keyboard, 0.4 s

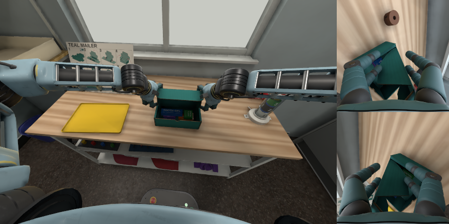R 168 379 393, -9 82 57, 24 57 -78, 52, tips 18 -34 131, 19 34 131, -19 35 132, -19 -35 131. L -64 380 414, 20 82 54, 37 -58 73, 52, tips 19 34 131, 19 -34 131, -19 -34 131, -19 36 131. Base. Head 6 50. Camera 522, 0 77 64, 100 0 0

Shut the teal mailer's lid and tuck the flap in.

R> a1 f18 s11 i1 q3 j2 x1 middle 0 -1 -1 ring 0 1 0 L> a1 f17 s11 i1 e3 l2 middle 0 -1 0 ring 0 -2 -1
